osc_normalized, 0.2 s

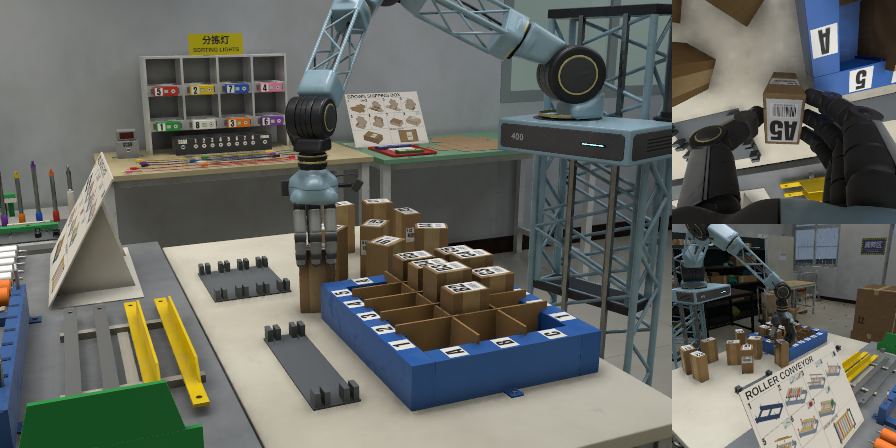R 741 -120 129, 0 0 -100, 56 83 0, 45, tips 0 -36 176, 30 32 178, 0 33 178, -30 33 178. Camera 1575 1032 548, -59 -77 -25, -79 61 -2

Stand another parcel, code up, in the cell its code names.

[0.001, 0.001, 0.024, 0.000, 0.000, 0.000, 0.62, 0.000, 0.047, -0.012, 0.000, -0.023, -0.006, 0.000, -0.027, -0.006, 0.000, -0.023, -0.006]
